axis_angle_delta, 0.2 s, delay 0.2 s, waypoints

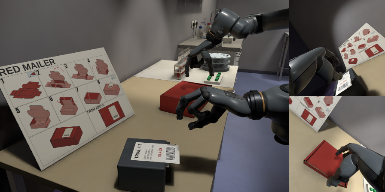R 485 40 161, -14 -1 -99, 99 3 -14, 56, tips 17 -3 124, 28 96 125, 6 44 75, -13 41 67. L 366 442 154, 65 29 -70, -65 -28 -71, 24, tips 17 -27 124, 25 -67 125, 6 -68 125, -13 -40 67. Base. Camera 186 910 404, 51 -78 -36, -84 -55 -1

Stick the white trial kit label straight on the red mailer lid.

right position: 0.0 0.1 0.0; rotation: 0.01 -0.93 0.38 0.6; thumb: 0.0 -0.1 0.0; index: 0.0 0.0 0.0; middle: 0.0 0.0 0.0; ring: 0.0 0.0 -0.1
left position: -2.7 2.4 -0.7; rotation: -0.21 -0.19 0.96 0.8; gripper: 2.4; thumb: 0.0 0.0 0.0; index: 0.0 0.0 0.0; middle: 0.0 0.0 0.0; ring: 0.0 0.0 0.0
base: 0.0 0.0 0.0
